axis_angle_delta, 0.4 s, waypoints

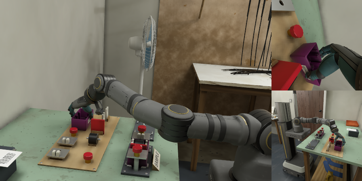R 657 -246 43, -2 -50 -87, 100 -3 0, 53, tips 13 6 105, 18 70 105, 3 71 105. Base. Camera 386 771 485, 6 -95 -30, -99 -8 6

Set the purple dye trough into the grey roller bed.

position: -0.8 -0.1 5.1; gripper: 3.8; thumb: 0.1 2.2 -0.2; index: -0.1 -1.4 -0.1; middle: 0.0 -0.8 -0.1
base: 0.0 0.0 0.0
